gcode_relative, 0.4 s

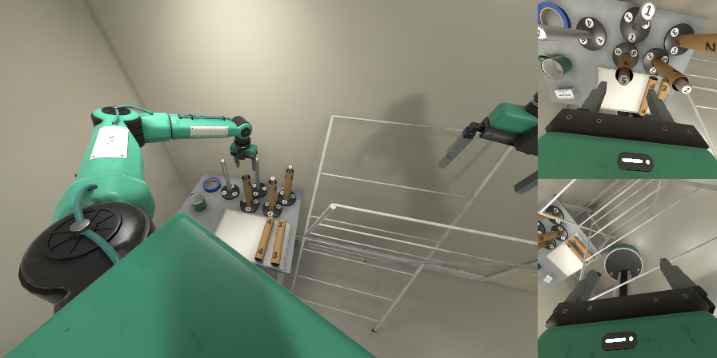R 567 -158 661, 0 0 -100, 0 -100 0, 110. L 575 494 326, 0 0 -100, 34 -94 0, 70. Base. Head 35 47. Camera 122 47 914, 56 39 -74, 57 -82 0

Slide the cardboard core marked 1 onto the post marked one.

T2 G91 G1 X1.4 Y4.1 Z-9.2 A-0.2 B-0.5 C0.2 S70.0
